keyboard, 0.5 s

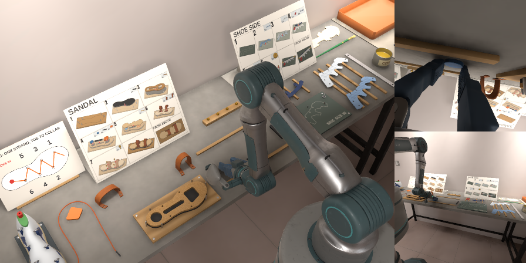R 98 1335 1011, -44 57 69, -87 -6 -49, 34. Base. Camera 1354, 0 75 66, 100 0 0

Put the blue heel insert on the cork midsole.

> a24 r49 s59 k1 q10 l1 x34
